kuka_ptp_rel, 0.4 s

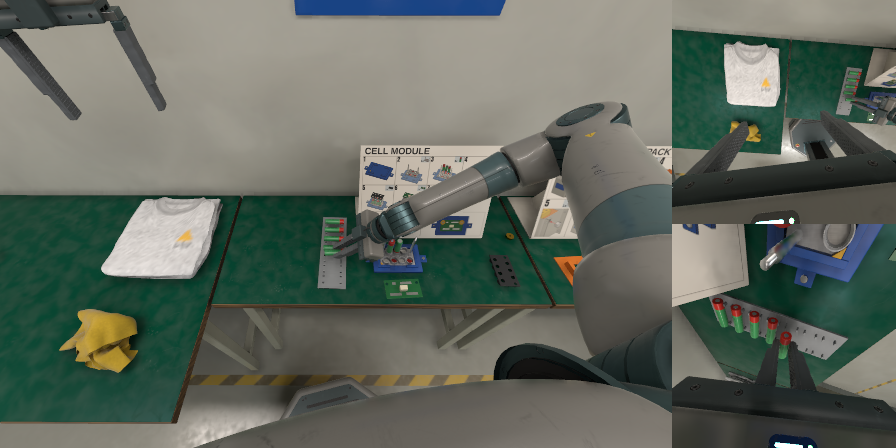R joints 84 42 -129 115 30 -22 27, 535 -114 853, 27 53 -80, -96 18 -21, 16. L joints 120 38 -102 86 112 -98 47, 637 259 1300, 0 0 -100, 0 -100 0, 128. Torso joints 816. Base. Camera 130 -16 1533, 59 -13 -79, -22 -98 0

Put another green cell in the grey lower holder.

R: PTP_REL {A1 4.84, A2 7.17, A3 -5.11, A4 4.73, A5 -18.10, A6 2.84, A7 -18.60}
R: GRIP(0.4)
L: PTP_REL {A1 -0.04, A2 -0.02, A3 -0.01, A4 -0.11, A5 -0.02, A6 0.00, A7 -0.08}
